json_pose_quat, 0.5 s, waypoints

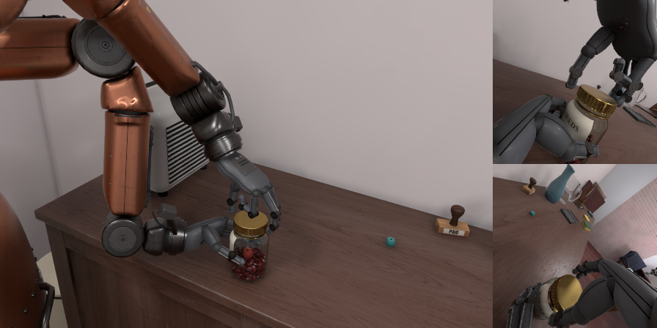R 533 -39 115, 0 -1 -100, 47 -88 1, 71, tips 13 -2 104, 20 81 105, 6 81 105, -8 34 55. L 529 -41 50, 60 -75 -27, -78 -62 0, 59, tips 13 -3 104, 17 -74 105, 3 -74 105, -10 -75 102. Camera 256 -577 527, 39 80 -46, 91 -42 4
{"right": {"position": [0.533, -0.039, 0.115], "rotation": [0.005, 0.970, 0.242, 0.000], "gripper": 0.071, "thumb": [0.013, -0.002, 0.104], "index": [0.020, 0.081, 0.105], "middle": [0.006, 0.081, 0.105], "ring": [-0.008, 0.034, 0.055]}, "left": {"position": [0.529, -0.041, 0.050], "rotation": [0.263, 0.718, -0.345, 0.545], "gripper": 0.059, "thumb": [0.013, -0.003, 0.104], "index": [0.017, -0.074, 0.105], "middle": [0.003, -0.074, 0.105], "ring": [-0.010, -0.075, 0.102]}}

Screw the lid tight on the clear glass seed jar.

{"right": {"position": [0.533, -0.039, 0.113], "rotation": [0.005, 0.778, 0.629, -0.003]}, "left": {"position": [0.529, -0.041, 0.049], "gripper": 0.044, "thumb": [0.016, -0.055, 0.086], "index": [0.017, -0.041, 0.098], "middle": [0.004, -0.055, 0.101], "ring": [-0.011, -0.069, 0.102]}}
